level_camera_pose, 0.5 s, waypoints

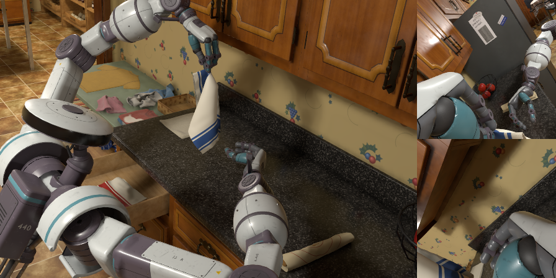R 138 812 1442, -63 9 77, 77 3 63, 27, tips 21 34 153, 30 81 155, 6 82 154. L 33 571 1583, 25 97 -8, -71 24 66, 0, tips 22 -51 152, 33 -67 155, 7 -53 151. Base. Camera 1957, 3 47 88, 100 -6 0
R534703610437509577577503563027t500500500i500500500m500500500 L508643646525597492429524566000t500500500i500500500m500500500 B500500500

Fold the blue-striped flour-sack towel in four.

R533703611433505574574506567027m500501500 L508639645528596491432526569000t503471486i496521490m500503498
